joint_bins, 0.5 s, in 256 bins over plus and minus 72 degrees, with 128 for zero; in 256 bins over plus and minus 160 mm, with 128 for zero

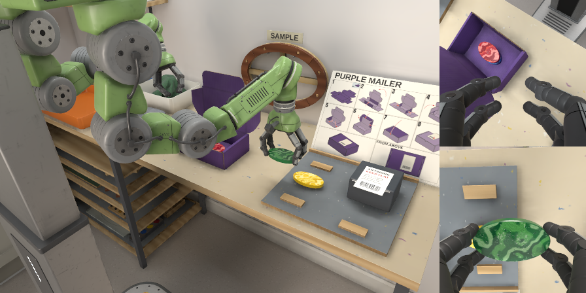R joints 17 -15 72 53 55 -142 -52, 481 -322 125, 0 -1 -100, -1 100 -1, 81, tips 19 -51 147, 18 47 147, -18 45 146, -18 -46 146. L joints 11 0 89 16 90 -153 8, 520 182 216, -11 -42 -90, -59 76 -28, 30, tips 18 23 146, 18 -23 146, -18 -23 146, -18 22 146. Torso joints 763. Base. Camera -288 -741 682, 65 56 -51, 63 -78 -7

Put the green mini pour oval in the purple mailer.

100 125 128 132 129 126 158 134 128 128 128 128 128 128 128 128 128 128 128 128 135 145 118 114 154 119 157 61 128 128 128 128 128 128 128 128 128 128 128 128 127 128 128 128
